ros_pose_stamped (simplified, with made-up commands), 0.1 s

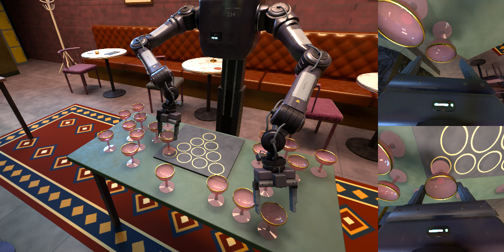R 499 -121 861, 26 0 -97, -1 100 0, 79. L 677 396 862, 45 27 -85, -51 86 0, 97. Base. Camera 1124 351 1399, -74 -41 -53, -48 88 -2
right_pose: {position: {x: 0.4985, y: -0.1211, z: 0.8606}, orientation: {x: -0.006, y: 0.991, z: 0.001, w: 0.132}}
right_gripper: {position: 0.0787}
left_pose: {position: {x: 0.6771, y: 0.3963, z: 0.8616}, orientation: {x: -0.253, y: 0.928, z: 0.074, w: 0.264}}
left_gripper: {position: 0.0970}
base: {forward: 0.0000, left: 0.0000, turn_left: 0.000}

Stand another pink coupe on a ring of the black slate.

right_pose: {position: {x: 0.4990, y: -0.1217, z: 0.8497}, orientation: {x: -0.006, y: 0.991, z: 0.002, w: 0.133}}
right_gripper: {position: 0.0688}
left_pose: {position: {x: 0.6798, y: 0.3969, z: 0.8409}, orientation: {x: -0.254, y: 0.927, z: 0.073, w: 0.267}}
left_gripper: {position: 0.0710}
